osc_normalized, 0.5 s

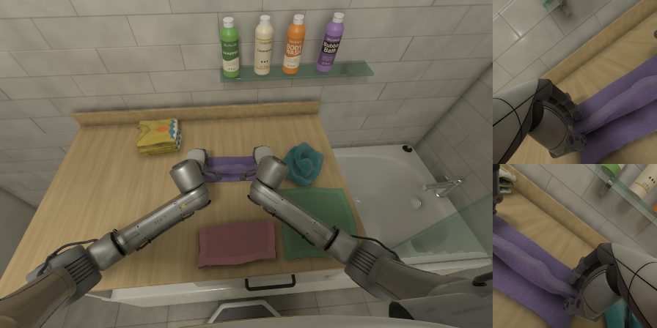R 662 -96 893, 20 1 -98, 98 0 20, 25, tips 15 30 134, 25 71 135, 6 71 135, -11 71 131. L 669 114 892, 20 -1 -98, -98 0 -20, 24, tips 15 -30 134, 25 -71 135, 7 -71 135, -11 -71 131. Base. Head -5 52. Camera 162 -6 1588, 59 -5 -80, -8 -100 0

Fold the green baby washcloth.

[0.021, 0.005, 0.000, -0.001, 0.325, -0.004, 0.32, 0.001, -0.012, -0.002, 0.001, 0.014, -0.001, 0.000, 0.007, 0.000, 0.000, 0.015, 0.000, 0.020, -0.008, 0.009, 0.006, 0.323, 0.000, 0.32, 0.001, 0.014, 0.000, 0.000, -0.016, 0.000, 0.000, -0.015, 0.000, 0.000, -0.016, 0.000, 0.000, 0.000, 0.000, 0.000, 0.000]
